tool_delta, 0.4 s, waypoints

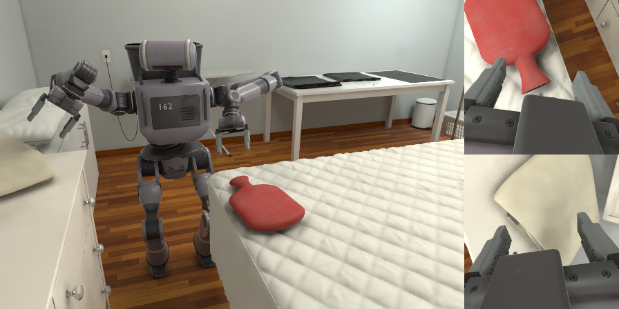R -590 323 1050, -58 74 -33, -64 -67 -39, 94. L 1 453 1173, 4 71 -70, -97 20 15, 94. Camera 1418, 0 38 93, 100 1 0

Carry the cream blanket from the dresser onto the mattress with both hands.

R496475528500502497500 L500500500
